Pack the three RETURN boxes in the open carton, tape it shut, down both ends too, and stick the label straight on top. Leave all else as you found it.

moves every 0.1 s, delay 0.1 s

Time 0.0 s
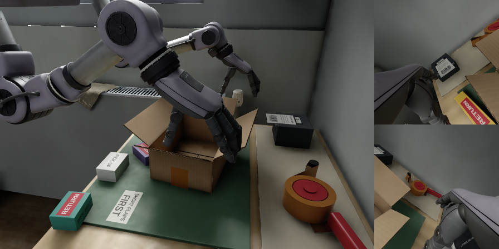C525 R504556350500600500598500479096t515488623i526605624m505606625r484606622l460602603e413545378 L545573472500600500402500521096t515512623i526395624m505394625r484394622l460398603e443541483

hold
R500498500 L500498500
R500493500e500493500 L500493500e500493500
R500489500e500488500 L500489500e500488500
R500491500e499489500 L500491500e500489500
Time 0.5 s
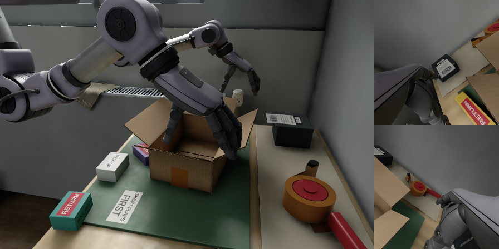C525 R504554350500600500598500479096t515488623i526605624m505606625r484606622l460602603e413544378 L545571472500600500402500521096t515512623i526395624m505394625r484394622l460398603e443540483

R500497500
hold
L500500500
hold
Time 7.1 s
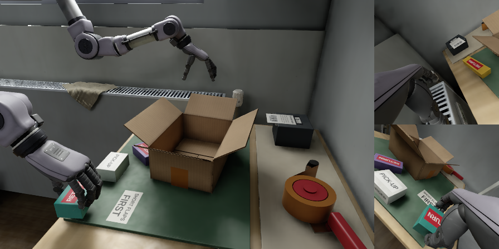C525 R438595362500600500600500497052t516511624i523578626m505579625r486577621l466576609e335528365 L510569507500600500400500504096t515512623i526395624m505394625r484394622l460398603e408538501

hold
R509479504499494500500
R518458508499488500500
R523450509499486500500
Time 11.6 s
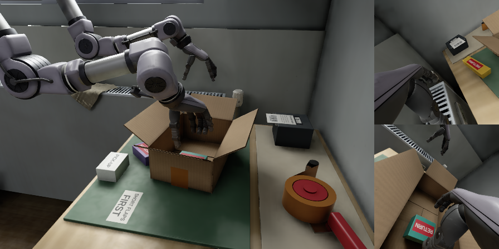C525 R499582404511599494556499583074t515501625i524590625m505590625r485590622l463588609e404539401 L510569507500600500400500504096t515512623i526395624m505394625r484394622l460398603e408538501

R477470490497516493500l500502499
R473472488497517493500
R471475488497516493500
R469477489497516492500
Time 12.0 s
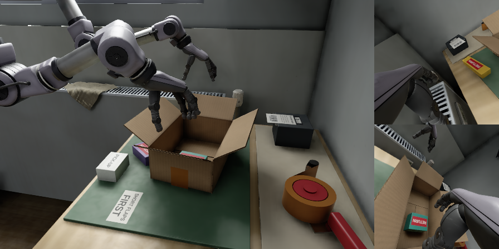C525 R488567400521597484576494565075t515501625i525592625m505592625r485592622l463588609e389545404 L510569507500600500400500504096t515512623i526395624m505394625r484394622l460398603e408538501

R471480491497515493500
R483488495498509496500
R495496499
hold
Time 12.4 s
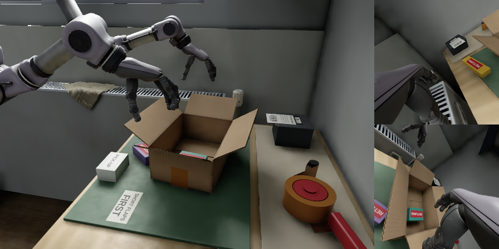C525 R478559396526594477585489551075t515501625i525592625m505592625r485592622l463588609e376547410 L510569507500600500400500504096t515512623i526395624m505394625r484394622l460398603e408538501

hold
hold
hold
L514495488499506499500
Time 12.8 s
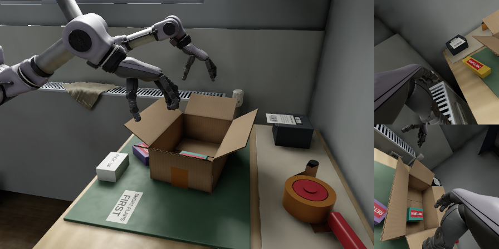C525 R479560396526594477585489551075t515501625i525592625m505592625r485592622l463588609e376547410 L510569507500600500400500504096t515512623i526395624m505394625r484394622l460398603e408538501

L527491475498512497500
L534487470498514496500
L533488470498514497500
L532488470498514497500
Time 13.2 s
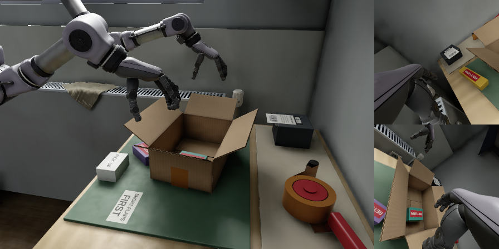C525 R479559396526594477585489551075t515501625i525592625m505592625r485592622l463588609e376547410 L521566496503600497402504521096t515512623i526395624m505394625r484394622l460398603e416533499

L531488471497513496500
L532488471497514496500
L532489472498514496500
L531489473498513496500
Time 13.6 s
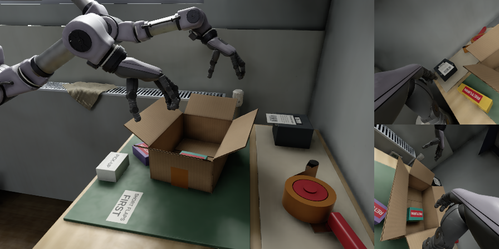C525 R479560396526594477585489551075t515501625i525592625m505592625r485592622l463588609e376547410 L535561483507600493409509541096t515512623i526395624m505394625r484394622l460398603e429523498

L527490475498511497500
L516493485498507498500
hold
hold
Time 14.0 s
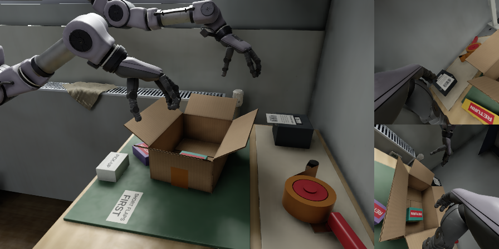C525 R479559396526594477585489551075t515501625i525592625m505592625r485592622l463588609e376547410 L545557475509599490416513552096t515512623i526395624m505394625r484394622l460398603e440509498

L500501500
hold
hold
B499500501
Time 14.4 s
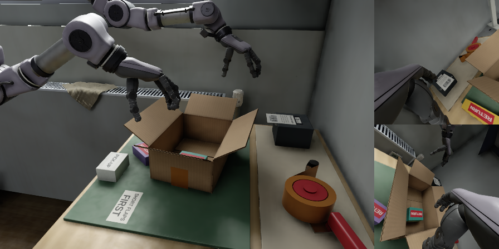C525 R479559396526594477585489551075t515501625i525592625m505592625r485592622l463588609e376547410 L545557475509599489416514552096t515512623i526395624m505394625r484394622l460398603e441509498

B492502511
B478506528
B464509544
B457510553
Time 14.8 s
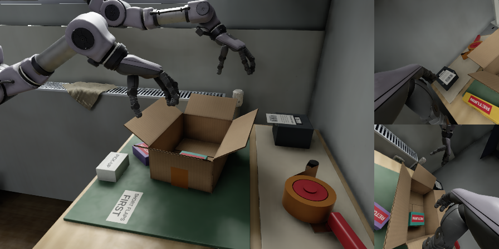C525 R477559404527594478582489556075t515501625i525592625m505592625r485592622l463588609e374547412 L539557486510599490413514547096t515512623i526395624m505394625r484394622l460398603e435509502

B458510552
B467508541
B482504522
hold
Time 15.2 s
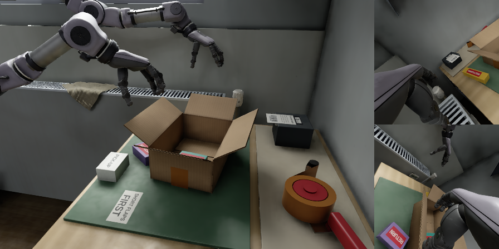C525 R466560426529594482574490567075t515501625i525592625m505592625r485592622l463588609e364547419 L516558516511599491407514535096t515512623i526395624m505394625r484394622l460398603e412510517

hold
hold
hold
hold
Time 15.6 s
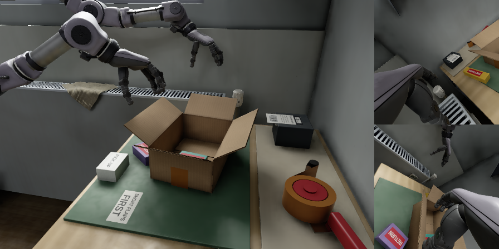C525 R467559425529594482574489567075t515501625i525592625m505592625r485592622l463588609e363547419 L517557515511599491407514535096t515512623i526395624m505394625r484394622l460398603e410509518

hold
hold
hold
R481509502501497499500t500499500i500501500m500501500r500501500l499505498
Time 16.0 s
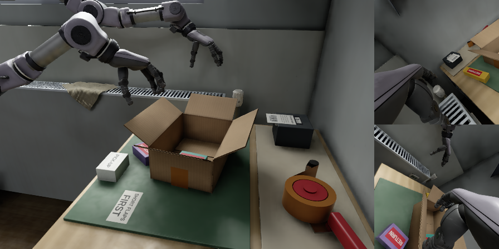C525 R467560425529594482574489567075t515501625i525592625m505592625r485592622l463588609e363547419 L517557515511599491407514535096t515512623i526395624m505394625r484394622l460398603e410509518

R463519504503493498500
R456528505504491497500i500501500
R461533504504490496500
R470538500504492497500
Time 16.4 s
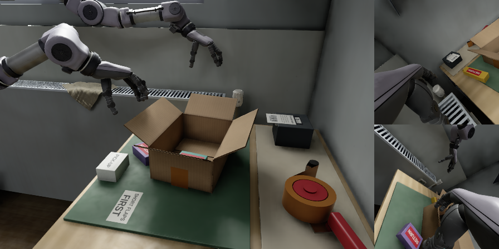C525 R453568427534593489566484573077t515500625i525592625m505593625r485593622l463589609e348547416 L516557515511599491407513535096t515512623i526395624m505394625r484394622l460398603e410509518

R479542497503496498500
R498543499501502500500
R513541503499507501500
R514524504498506501500
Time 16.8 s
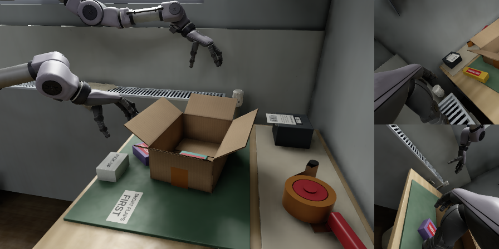C525 R447587427536593493564481574077t515500625i525593625m505593625r485593622l463589609e335545410 L516558515511599491407513535096t515512623i526395624m505394625r484394622l460398603e410509518

R505508502
hold
hold
R514511505500505500500t500501500i500498500m500498500r500499500l500499500
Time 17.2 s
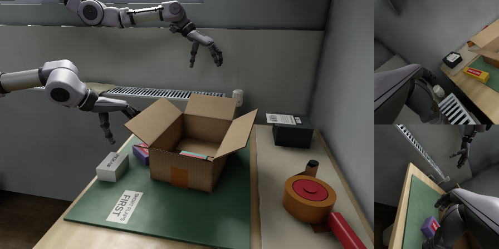C525 R450591428535593490567482572077t515500625i525593625m505593625r485593622l463589609e338546414 L517557515511599491407514535096t515512623i526395624m505394625r484394622l460398603e410509518

R527524508500510500500t500504500i500495500m500495500r500495500l501496500
R530527502499512500500m500495500l501496500
R524524491497510500500t500504500i500495500m500495500r500495500l500498499
R518518485498507500500t500504500i500495500m500495500r500495500
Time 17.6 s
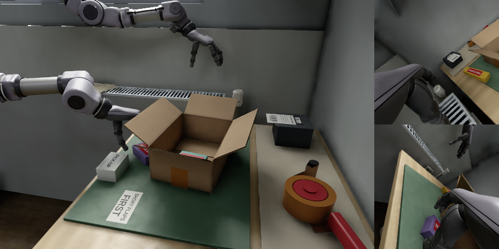C525 R458599429534593486575483564070t515503625i524589625m505589625r485589622l465583611e346547420 L517557515511599492407514535096t515512623i526395624m505394625r484394622l460398603e410510518

R513511486499504500500t500504500i500495500m500495500r500495500
R507505491t500504500i500495500m500495500r500495500l500499499
Rt500504500i500495500m500495500r500495500l501495500
Rt500504500i500495500m500495500r500495500l501495500
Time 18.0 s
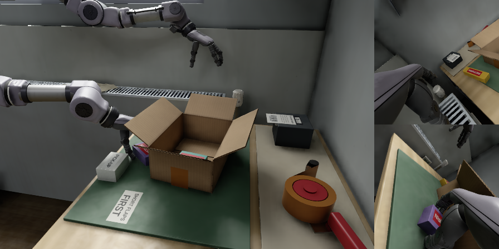C525 R464604423532593482579484559059t515508625i524582625m505582625r486583622l465582609e352547417 L517557515511599491407514535096t515512623i526395624m505394625r484394622l460398603e410510518

Rt500504500i500495500m500495500r500495500l501495500
Rt500504500i500495500m500495500r500495500l501495500
Rt500505500i500495500m500495500r500495500l501495500
Rt500505500i500495500m500495500r500495500l501495500
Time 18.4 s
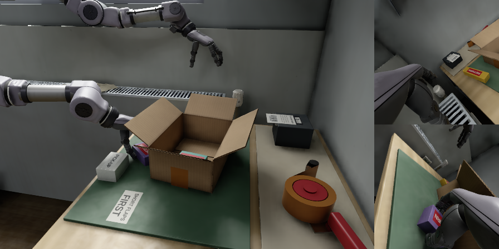C525 R464604423532593482579484559049t515512625i523576625m505576625r487577622l466575609e352547417 L517557515511599491407514535096t515512623i526395624m505394625r484394622l460398603e410509518

Rt499500500i500495500m500501500r500500499l501495500
Rt500504500i500499500m500500499r500499500l500498500
Rt500510499i500498499m500499499l500499500
Rt501514498i500496499m500497499r500499500
Ri500495499m500497500r500498500
R494495503500498500500i499493499m500495500l500499500
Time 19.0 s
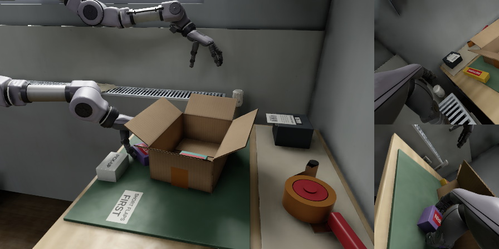C525 R464604423532593482579484559046t515514624i523574625m505575625r487576622l467570609e352547417 L517557515511599491407514535096t515512623i526395624m505394625r484394622l460398603e410509518

R482485508500494500500
R472474512500490500500r500497499
R467466515500487501500l500499500
R475471512500488501500
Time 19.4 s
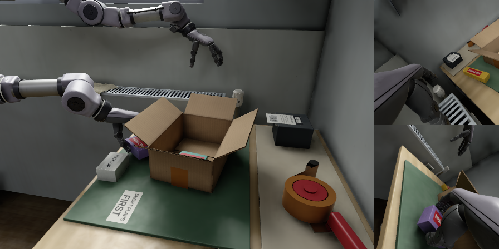C525 R457598427534593484574484565045t515514624i523574625m505575625r487576622l467570609e345547418 L517557515511599491407514535096t515512623i526395624m505394625r484394622l460398603e410509518

R488484506
hold
hold
hold
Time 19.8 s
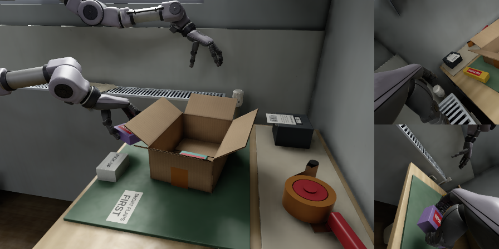C525 R450590430534593488567485573045t515514624i523573625m505574625r487575621l467569609e339546419 L517557515511599491407514535096t515512623i526395624m505394625r484394622l460398603e410509518

R491480506501493501500
R484459512501485502500
R488449512501482502500
R499448509501482503500
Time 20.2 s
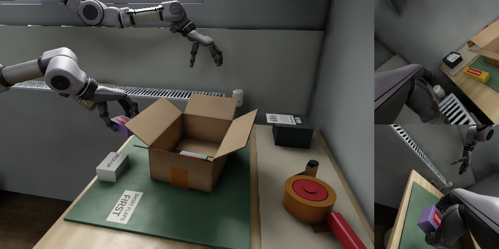C525 R448585432534593491562485577045t515514624i523573625m505574625r487575621l467569609e338546418 L517557515511599491407514535096t515512623i526395624m505394625r484394622l460398603e410509518

R512448503501482503500
R524451497502483503500
R534459490502486503500
R541469483501489503500
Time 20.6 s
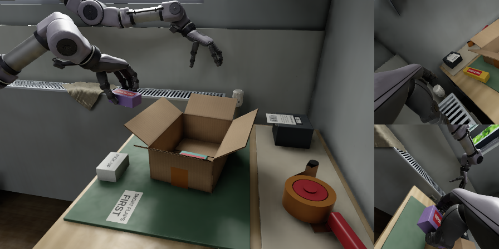C525 R449563435532595501540486591045t515514624i523573625m505574625r487575621l467569609e355547406 L517557515511599492407514535096t515512623i526395624m505394625r484394622l460398603e410510518

R545480478501492501500
R547490473501496500500
R544503471500499499500
R543512470500501498500
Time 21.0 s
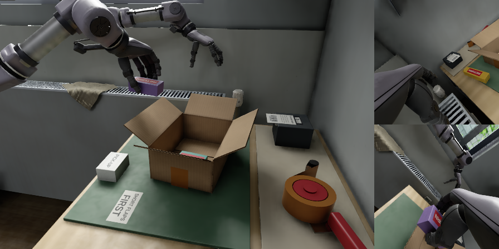C525 R469551426529596507526485595045t515514624i523573625m505574625r487575621l467569609e379540387 L517557515512599491407514535096t515512623i526395624m505394625r484394622l460398603e410510518

R539522471500503497500
R535530472499504496500
R529537476499504496500
R525543478499505496500
